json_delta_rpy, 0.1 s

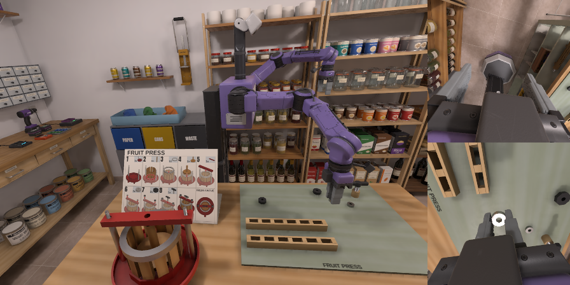R 444 -528 122, 1 0 -100, -22 98 0, 23. L 543 215 367, 0 0 -100, 22 -98 0, 94. Base. Camera 199 -1191 625, -25 88 -40, 97 24 -7

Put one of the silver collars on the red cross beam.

{"right": {"position": {"x": -20.7, "y": -12.3, "z": 8.2}, "grip": 0.14}}
